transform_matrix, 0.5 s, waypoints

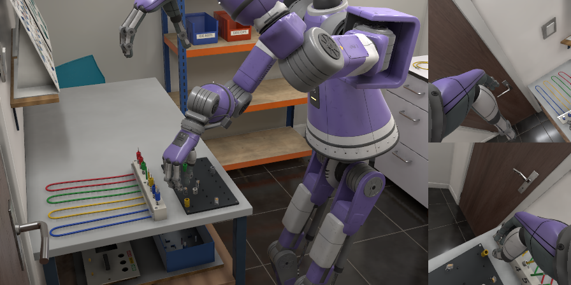R 448 42 72, 0 0 -100, 87 49 0, 17, tips 15 31 124, 24 63 126, 7 63 125, -10 40 66. L 536 209 498, 0 0 -100, -100 0 0, 96, tips 15 12 123, 21 -106 124, 4 -106 125, -13 -107 122. Base. Camera 765 1156 773, -31 -84 -45, -94 35 -1
right matrix: -0.488 0.873 0.003 0.448 0.873 0.488 -0.001 0.042 -0.002 0.002 -1.000 0.072; gripper: 0.017; thumb: 0.015 0.031 0.124; index: 0.024 0.063 0.126; middle: 0.007 0.063 0.125; ring: -0.010 0.040 0.066
left matrix: 0.000 -1.000 0.003 0.536 -1.000 0.000 -0.003 0.209 0.003 -0.003 -1.000 0.498; gripper: 0.096; thumb: 0.015 0.012 0.123; index: 0.021 -0.106 0.124; middle: 0.004 -0.106 0.125; ring: -0.013 -0.107 0.122
base: 0.000 0.000 0.000

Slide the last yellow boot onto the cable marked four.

right matrix: -0.489 0.872 -0.001 0.438 0.872 0.489 0.003 0.044 0.003 0.001 -1.000 0.021; ring: -0.010 0.040 0.065
left matrix: 0.000 -1.000 0.001 0.536 -1.000 0.000 -0.003 0.209 0.003 -0.001 -1.000 0.497
